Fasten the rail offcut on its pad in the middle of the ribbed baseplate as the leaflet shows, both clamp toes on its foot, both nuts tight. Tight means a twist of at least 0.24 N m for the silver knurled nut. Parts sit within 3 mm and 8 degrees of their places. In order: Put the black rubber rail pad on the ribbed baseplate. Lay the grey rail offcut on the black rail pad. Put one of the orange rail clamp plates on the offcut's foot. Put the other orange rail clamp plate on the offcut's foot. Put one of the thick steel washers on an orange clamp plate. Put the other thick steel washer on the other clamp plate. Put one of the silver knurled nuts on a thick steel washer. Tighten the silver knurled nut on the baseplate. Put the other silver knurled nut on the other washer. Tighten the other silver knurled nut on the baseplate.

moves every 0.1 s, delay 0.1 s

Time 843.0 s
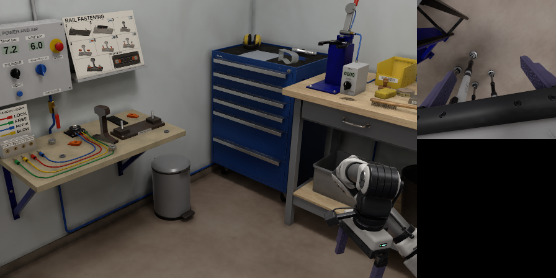C524 R580666439493600503470495595110e600649517

hold
R495504505499503502500
R488510512498507506500
R479516522497512511500
R472521531497517515500
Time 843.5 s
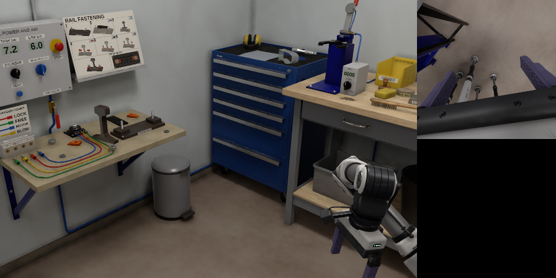C524 R577669443488599501477496597110e602651519

R467525536497520518500e523521532
R466527538498521519500e524521530
R466529538500521520500e524518526
R467531538502521520500e524513521
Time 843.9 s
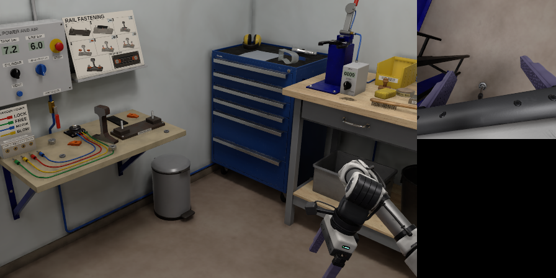C524 R562680458464593505507497600110e611659532

R469533537503521519500e521510516
R470533537504521519500e516508511
R472532535506520518500e509504506
R476531531507518516500
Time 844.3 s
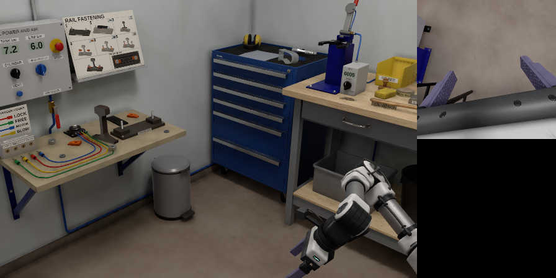C524 R549694474444579524538499592110e619664540

R482525524506515513500
R490516514505511510500
R496508506503506506500
hold
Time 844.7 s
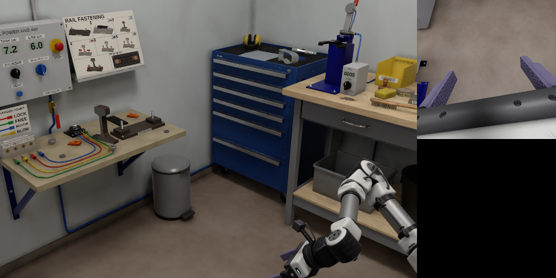C524 R542703482438566542556500583110e619663539

hold
hold
R500499500
R500495500e499495499
R500491500e499490499
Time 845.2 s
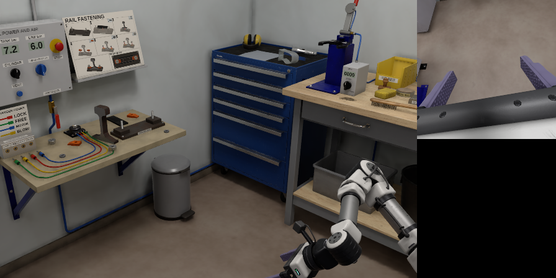C524 R542703483437565542556500583110e619663539

R500486500e499485499
R500483500e499482500
R500478500e499478500
R500475500e500476499
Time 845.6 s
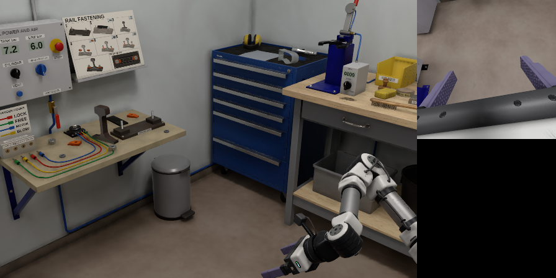C524 R542696483437565542556500583110e619657539

R500472500e501475499
R500472500e501475499
R500475500e500476499
R500478500e499477499
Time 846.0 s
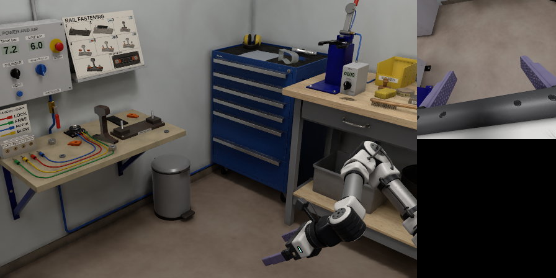C524 R542684483437566542556500583110e619646539

R500477500e500477499
R500478500e500478500
R500478501e500478500
R500478500e499478500
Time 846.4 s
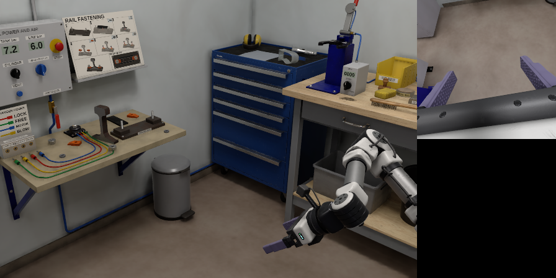C524 R542676483437565542556500583110e619637539

R500477500e499477499
R500477500e499477499
R500478500e500477499
R500478500e500478499
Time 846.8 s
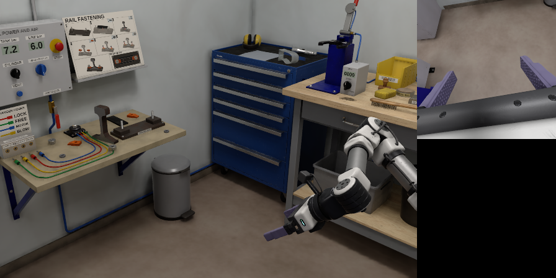C524 R542665483438566542556500583110e619627539

R500479500e500479500
R500479500e499479500
R500478500e500477500
R500477500e500476499
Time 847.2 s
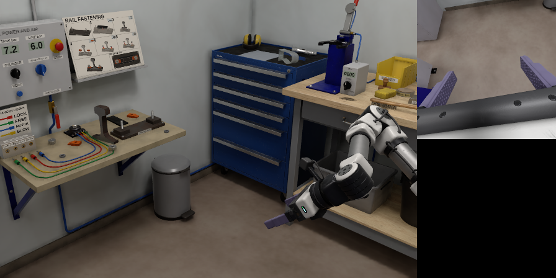C524 R542657483437566542556500583110e619618539

R500477500e500477499
R500478500e500479500
R500479500e500479500
R500480501e499479500
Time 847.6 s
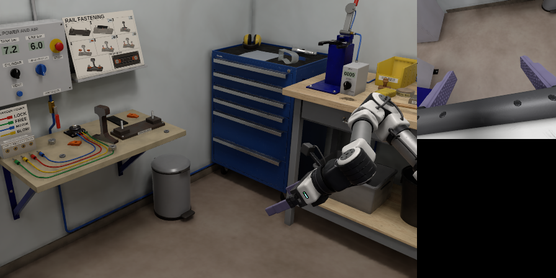C524 R542647483437566542556500583110e619608539

R500480500e499478500
R500481500e499478500
R500484500e499481500
R500489500e500487500
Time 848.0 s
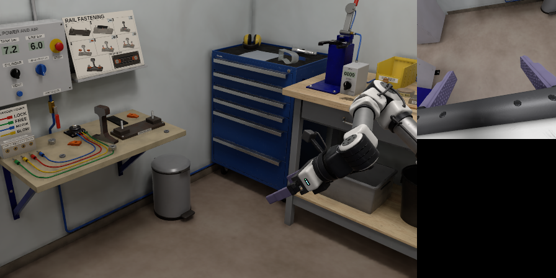C524 R542638483437565542556500583110e619599539

R500494500
hold
hold
hold
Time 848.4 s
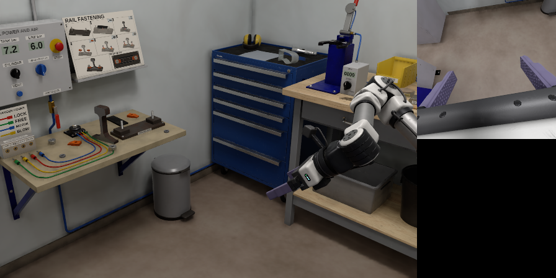C524 R542636483437566542556500583110e619595539

hold
B502499500
B505498500
B509497500
B512496500
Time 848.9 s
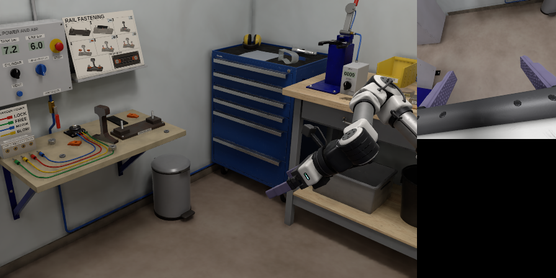C524 R541636484437565542556500583110e618595540

B516494500
B520492500
B524491500
B528490500
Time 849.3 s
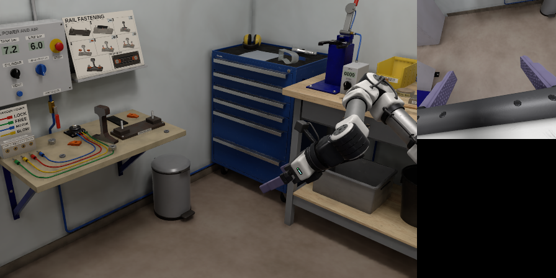C524 R538636491437565542556500583110e615595546

B531488500
B534487500
B537486500
B541485500
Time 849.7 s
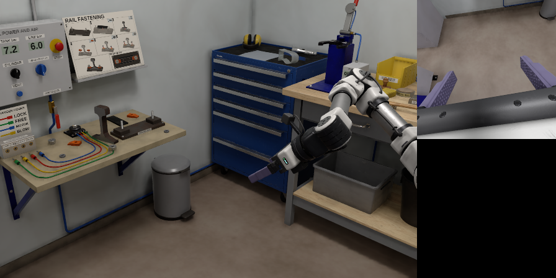C524 R532636505437565542556500583110e610595559

B544483501
B547482501
B550481500
B553480500
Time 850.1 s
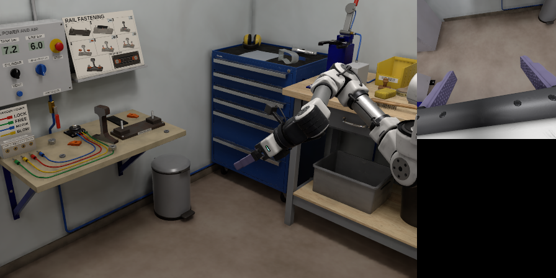C524 R523636523437565542556500583110e601595577

B555479500
B557479500
B559478500
B562477500
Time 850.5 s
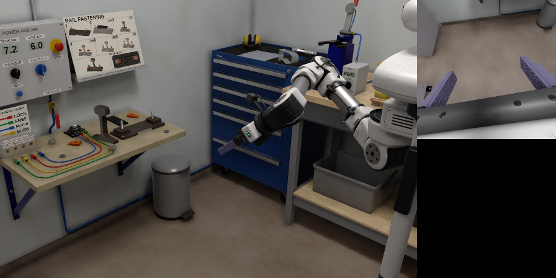C524 R514636543437566542556500583110e591595599

B564476500
B566475500
B567474501
B568474501
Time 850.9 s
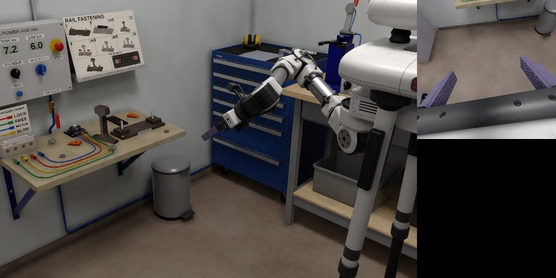C524 R500636573437566542556500583110e578595625

B570474500
B571474500
B572473500
B572473500
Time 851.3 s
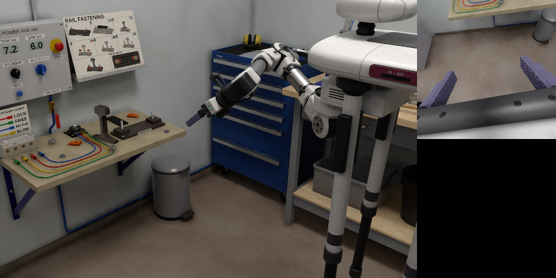C524 R486636601437566542556500583110e565595654

B572472500
B572472501
B573473501
B573473500
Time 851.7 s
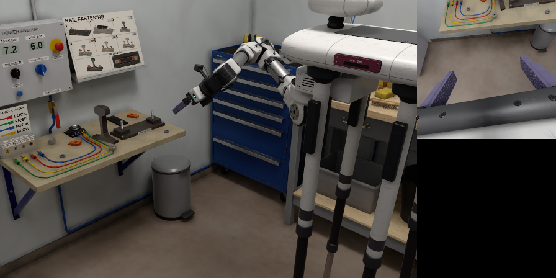C524 R474636628437566542556500583110e551595684

B572473500
R500500500 B571473500
B570473500
B569474500
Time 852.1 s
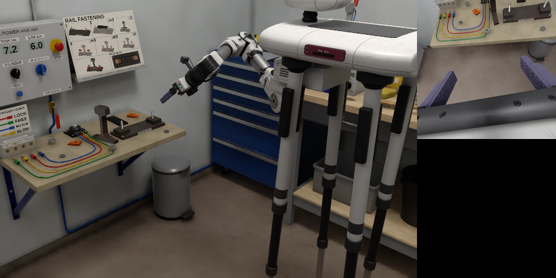C524 R458636661437566542556500583110e537595714

B568475501
B567475501
B566475500
B564476500
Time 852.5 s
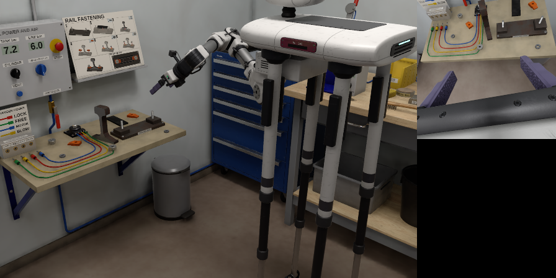C524 R446636685437566542556500583110e523595742

B561477500
B559477500
B557478500
B555479500
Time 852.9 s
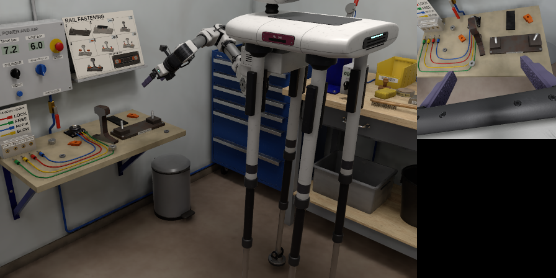C524 R433636714437566542556500583110e511595768

B552481500
B549482500
B547483501
B544483501
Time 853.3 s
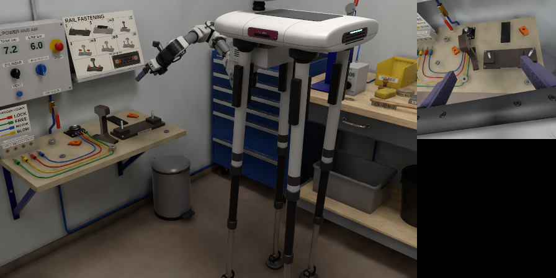C524 R423636735437566542556500583110e501595789

B540484500
B537486500
B534488500
B530489500
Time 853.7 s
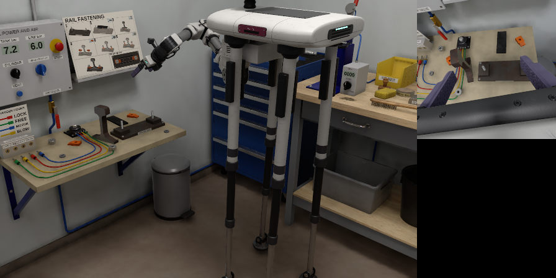C524 R415636751437566542556500583110e493595806

B526490500
B523491500
B520492500
B516494500
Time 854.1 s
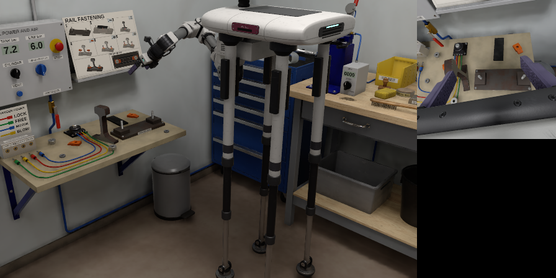C524 R410636762437566542556500583110e487595818

B512496500
B508497500
B504498500
hold
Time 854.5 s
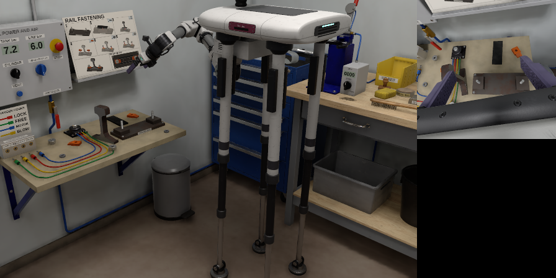C524 R408636766437566542556500583110e485595823

hold
hold
hold
hold
R495509505500501500476
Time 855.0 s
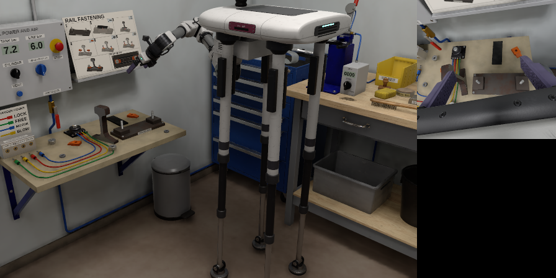C524 R408636766437566542556500583110e485595823

R488518512
R480528519499502499500
R476534524499504499500
R473538526499504499500
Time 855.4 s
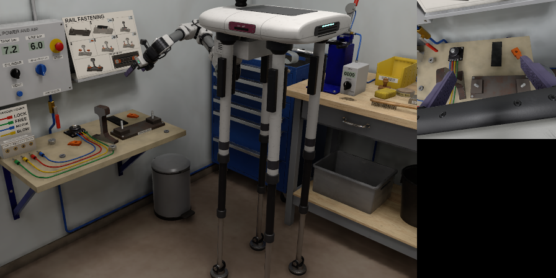C524 R403643771438566543557500582104e484599825

R473539526499504499500
R473540526499503499500
R473541526499503499500
R474543526499504499500
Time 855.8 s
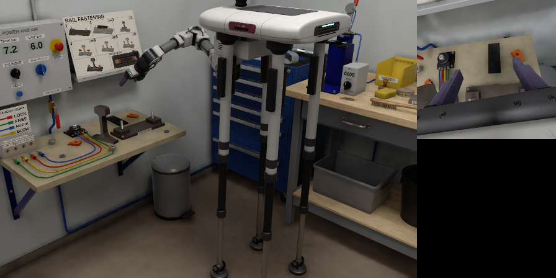C524 R391659782442568546562500578086e480608826

R474543525499504499500
R475544524500504500500
R476544523499504500500
R476545522499503499500
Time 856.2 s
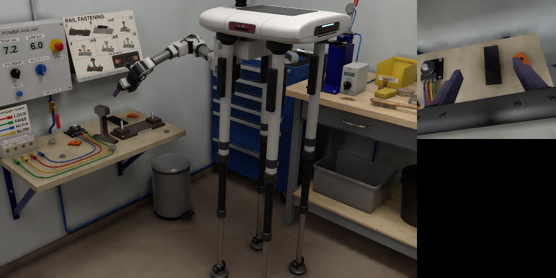C524 R380678793446569549567500574086e476619826

R477545522499503499500e488525495
R479544520499504500500e488524494
R481540518499504500500
R486532514
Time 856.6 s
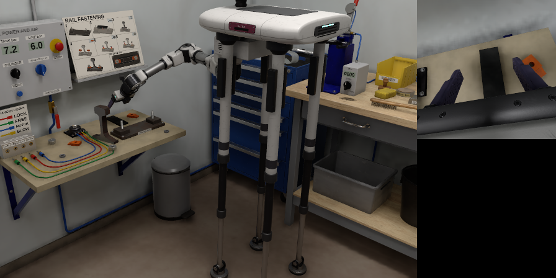C524 R372694802449570550570500571086e470630824

R491523509500501500500
R496511504500501500500
R499504501
hold
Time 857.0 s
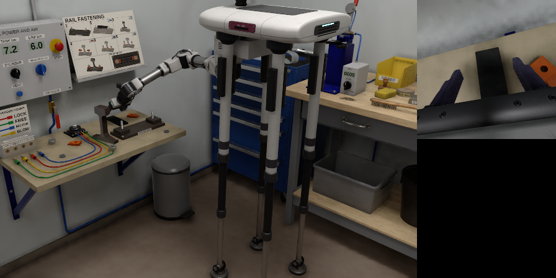C524 R366707807452571552573500568086e467637822

hold
R498507503500500500487
R496515506
R494519507500501500500
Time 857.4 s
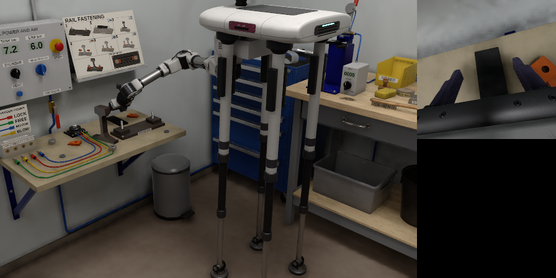C524 R366709808452571552573500568086e467637822

R494519506
R496516505
R497513505
R498507503
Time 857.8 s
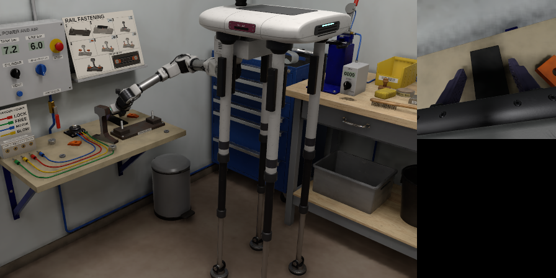C524 R364716810452571552574500568073e466642820

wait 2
R500500500
R500500500500500500460
R500500500500500500460
R500500500500500500460
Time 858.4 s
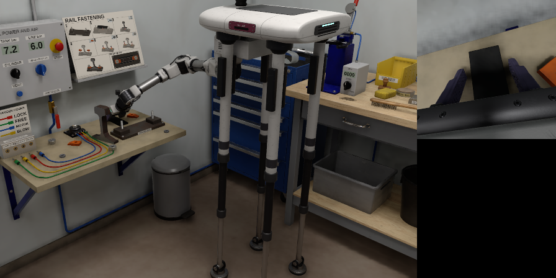C524 R363718811452571552574500568073e466644820

hold
R500500500500500500460
R500500500500500500460
R500500500500500500490
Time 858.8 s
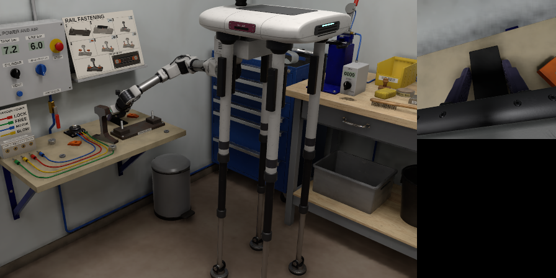C524 R363718811452570552574500568052e466644820

R500500500499500500490
R500500500500500500490
R500500500500500500500
hold
hold
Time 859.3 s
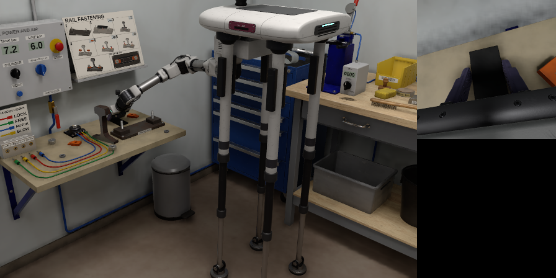C524 R363718811452571552574500568052e466644820

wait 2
R500489499
R502476498e502483504
R508464493e506475507
R514459487500499500500
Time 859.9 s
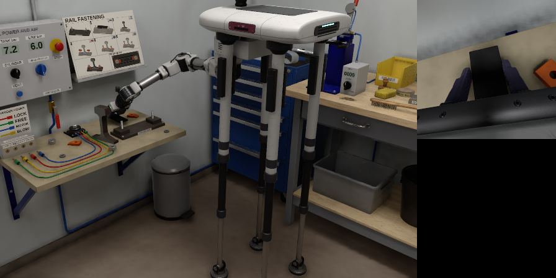C524 R364711810452571552574500568052e466641821

R516461483500495500500
R515468482500489499500
R512476484500485499500
R510481486500482500500
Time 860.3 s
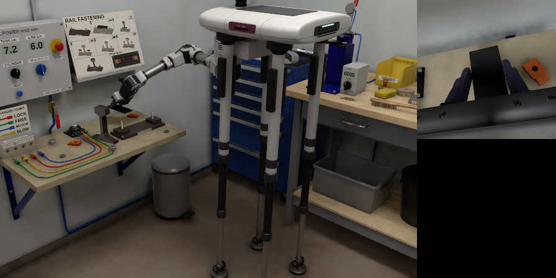C524 R370697804448571548568500573052e472630825

R509483486500481500500
R509483486500481500500e523483510
R509484486500481500500e523482509
R510484486500481500500
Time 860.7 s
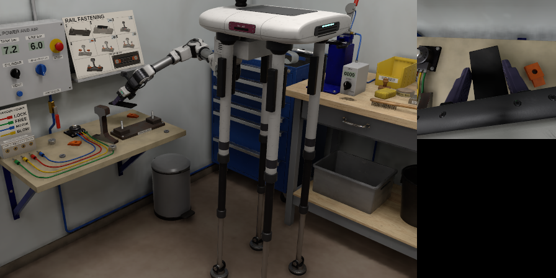C524 R374690798437571533546500589052e481624830

R510484485499481500500
R510484485499481500500
R511484485500481500500
R511485484500481500500
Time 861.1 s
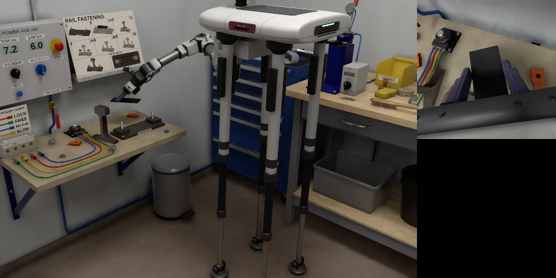C524 R378683792431571514520500598052e491617833

R511485483500481500500e516478499
R512487483500481500500
R514489483500481500500e516483499
R514491482499481500500e515496502
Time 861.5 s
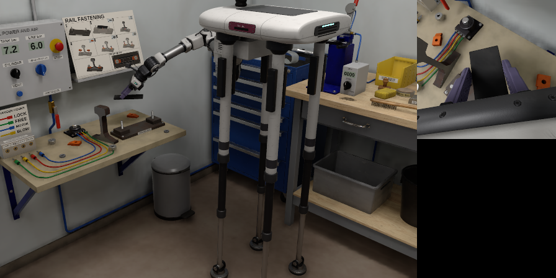C524 R384676784430571492488500599052e498609833

R514497481499481499500e512502503
R514505481500481499500e507502502
R513511483500481500500
R511516485500481500500
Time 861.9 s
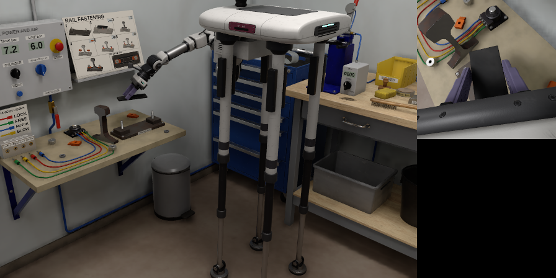C524 R390676776435571473461500592052e503608834

R509519488500481500500
R508521489500481500500
R508525491500482500500
R508530491500484500500
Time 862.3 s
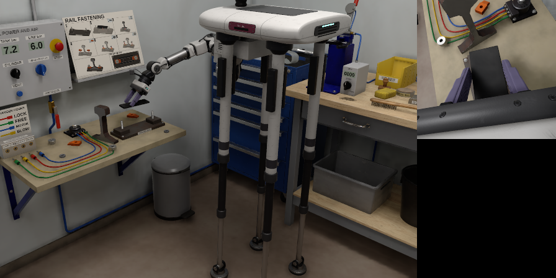C524 R394684771445571456438500578052e504618837

R508536491500490500500
R507540491
R506535493
R504524496
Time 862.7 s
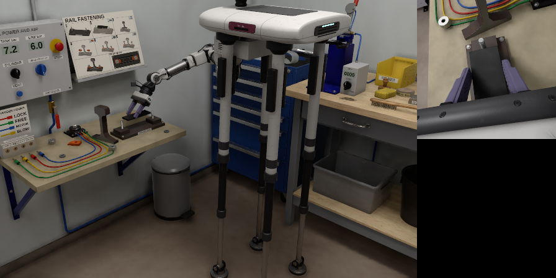C524 R397700767451571449429501570052e503632838

R502512499
hold
hold
hold
R499504502500500501500
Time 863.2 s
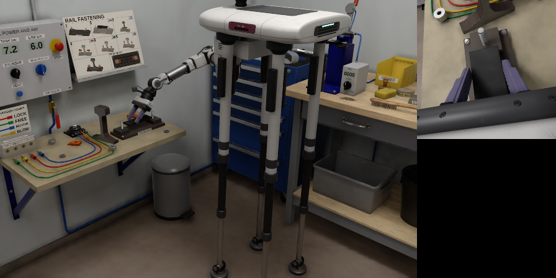C524 R397705767451571450429500570052e502635838

R499508504500501501500
R499509503
R500508502
R500509500500500501500
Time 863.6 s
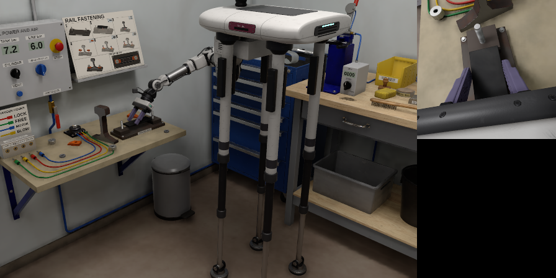C524 R397707768450570450429500571052e502637838

R500511500
R500512500
R500512500
R500508500
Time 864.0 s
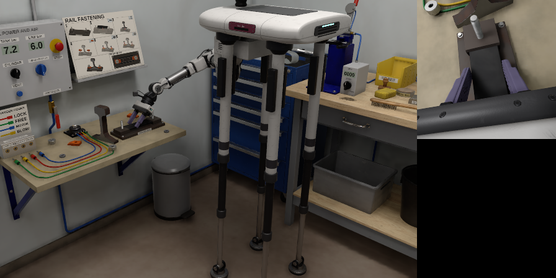C524 R397712768449570450429499571052e502640837

hold
hold
R500501500500500500514
hold
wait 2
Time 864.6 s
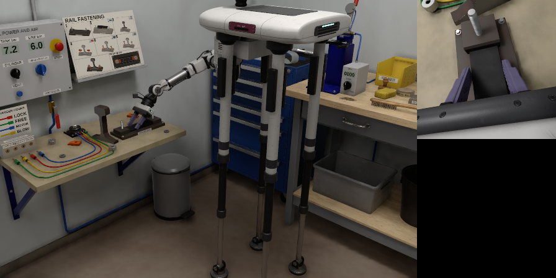C524 R397714768449570450429500571052e501641837

hold
hold
hold
hold
R501490501
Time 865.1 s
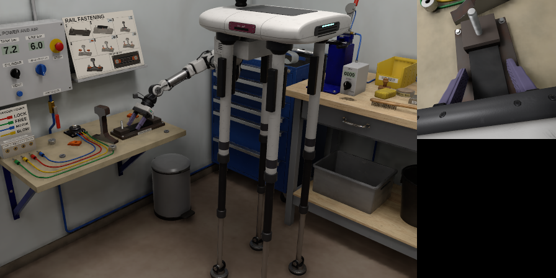C524 R397714768449570450429499571066e501641837

R502478502500500500536
R500466501499498500500
R496459497499496501500
R487457491499495501500
